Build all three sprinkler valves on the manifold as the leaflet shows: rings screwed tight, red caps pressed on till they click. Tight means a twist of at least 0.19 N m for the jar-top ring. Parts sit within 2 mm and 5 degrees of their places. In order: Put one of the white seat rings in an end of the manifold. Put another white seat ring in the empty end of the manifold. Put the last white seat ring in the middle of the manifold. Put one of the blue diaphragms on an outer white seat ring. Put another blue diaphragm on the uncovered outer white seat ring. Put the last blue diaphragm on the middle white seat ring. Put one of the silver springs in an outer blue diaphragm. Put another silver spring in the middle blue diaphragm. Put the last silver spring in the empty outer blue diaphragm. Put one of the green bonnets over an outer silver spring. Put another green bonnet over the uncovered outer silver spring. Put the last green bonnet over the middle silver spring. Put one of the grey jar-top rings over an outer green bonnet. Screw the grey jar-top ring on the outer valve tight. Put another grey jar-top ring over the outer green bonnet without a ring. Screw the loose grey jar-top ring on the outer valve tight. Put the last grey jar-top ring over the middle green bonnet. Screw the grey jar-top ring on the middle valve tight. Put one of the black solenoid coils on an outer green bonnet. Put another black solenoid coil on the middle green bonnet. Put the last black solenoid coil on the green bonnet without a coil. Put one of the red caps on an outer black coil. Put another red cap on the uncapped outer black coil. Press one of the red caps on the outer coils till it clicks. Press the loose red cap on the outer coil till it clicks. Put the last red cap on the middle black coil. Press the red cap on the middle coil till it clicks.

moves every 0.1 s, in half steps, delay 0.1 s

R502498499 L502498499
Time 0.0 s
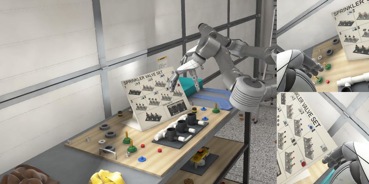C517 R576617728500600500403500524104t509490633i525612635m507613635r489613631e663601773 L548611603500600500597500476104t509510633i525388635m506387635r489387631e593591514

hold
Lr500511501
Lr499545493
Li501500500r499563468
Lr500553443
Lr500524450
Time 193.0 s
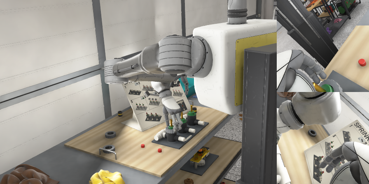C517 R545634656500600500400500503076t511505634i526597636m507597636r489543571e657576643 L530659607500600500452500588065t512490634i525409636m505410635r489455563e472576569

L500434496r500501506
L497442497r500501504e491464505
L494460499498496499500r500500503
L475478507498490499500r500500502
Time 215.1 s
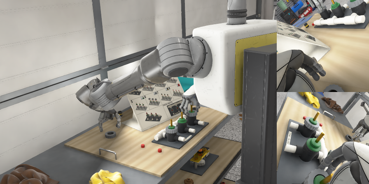C517 R562660652500600500410500456057t513514634i527587636m507587636r488547560e654560647 L450668634500600500412500452077t511496634i526403636m506403635r489457571e462594549

R500498496500406500500e431540510
R500498496500394500500
R497496497501390498500m500499500e396524510
R498498495502390496500
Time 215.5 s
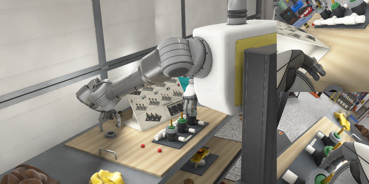C517 R563660653499600500442500418062t512512634i526589636m507590636r488547560e644567649 L450668634500600500412500452077t511496634i526403636m506403635r489457571e462594549

R497496497502390496500e393510502
R500498496502392496500t500501500r500498505
R501496498502392496500r501497507e408500496
R501498498503392497500r501497507
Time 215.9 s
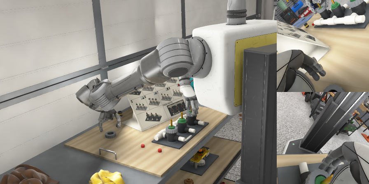C517 R562660652498600500517500401061t512512634i526589636m507589636r488547560e625569650 L450668634500600500412500452077t511496634i526403636m506403635r489457571e462594549

R499498497503394497500r500499505
R499498497503410497500r500500504e455494494
R501498498503430497500r500500503
R501498498503452499500
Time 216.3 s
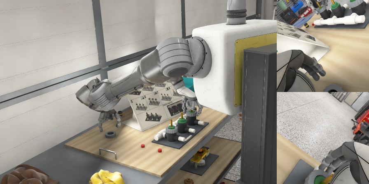C517 R562660652499600499584501445060t512512634i526589636m507589636r489544569e614568649 L450668634500600500412500452077t511496634i526403636m506403635r489457571e462594549

R501498498501470498500
hold
hold
R501500498502500501500m500499500
